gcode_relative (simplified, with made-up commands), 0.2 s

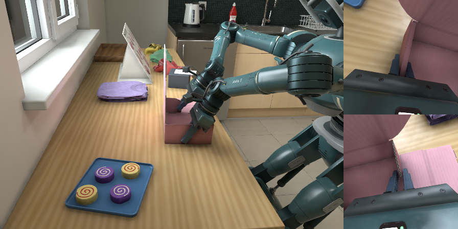R 545 -131 35, 62 -1 -78, -1 -100 1, 14. L 545 108 23, 50 0 -86, 2 -100 1, 9. Base. Camera 646 887 488, -6 -90 -43, -100 5 4

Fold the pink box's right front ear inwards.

T1 G91 G1 X-24.9 Y-3.6 Z23.5 A0.8 B2.9 C0.6 S14.3
T2 G91 G1 X-0.1 Y0.1 Z3.0 A0.0 B0.0 C0.0 S0.2
